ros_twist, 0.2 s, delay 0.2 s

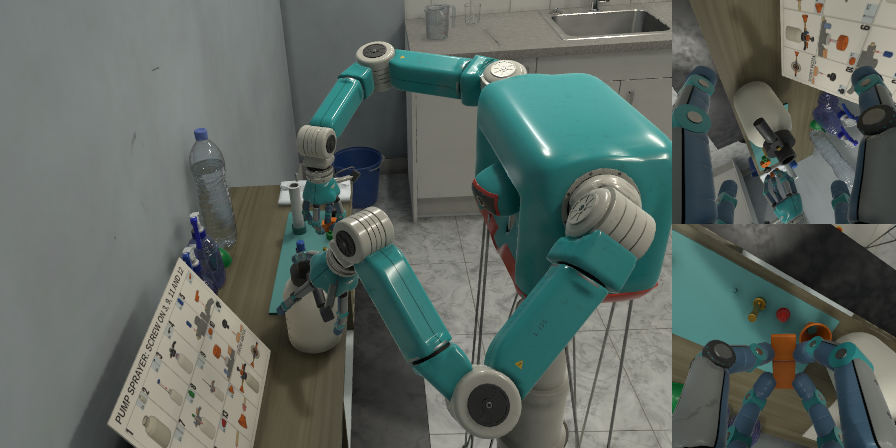R 463 -218 179, 1 1 -100, 37 93 2, 24, tips 0 -19 122, 18 0 122, 0 19 122, -18 0 122. L 478 175 289, 39 -44 -81, 82 57 8, 126, tips 0 72 123, 72 0 124, 0 -73 124, -73 0 123. Base. Camera 431 1061 981, 0 -85 -53, -100 5 -8

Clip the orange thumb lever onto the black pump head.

right_twist: {linear: {x: 0.004, y: 0.182, z: 0.152}, angular: {x: 0.02, y: 0.04, z: -1.14}}
right_gripper: {position: 0.009}
right_thumb: {thumb_x: 0.000, thumb_y: 0.000, thumb_z: 0.000}
right_index: {index_x: 0.000, index_y: 0.000, index_z: 0.000}
right_middle: {middle_x: 0.000, middle_y: 0.000, middle_z: 0.000}
right_ring: {ring_x: 0.000, ring_y: 0.000, ring_z: 0.000}
left_twist: {linear: {x: 0.000, y: 0.000, z: 0.000}, angular: {x: 0.00, y: 0.00, z: 0.00}}
left_gripper: {position: 0.126}
left_thumb: {thumb_x: 0.000, thumb_y: 0.000, thumb_z: 0.000}
left_index: {index_x: 0.000, index_y: 0.000, index_z: 0.000}
left_middle: {middle_x: 0.000, middle_y: 0.000, middle_z: 0.000}
left_ring: {ring_x: 0.000, ring_y: 0.000, ring_z: 0.000}
cmd_vel: {linear: {x: 0.000, y: 0.000}, angular: {z: 0.00}}
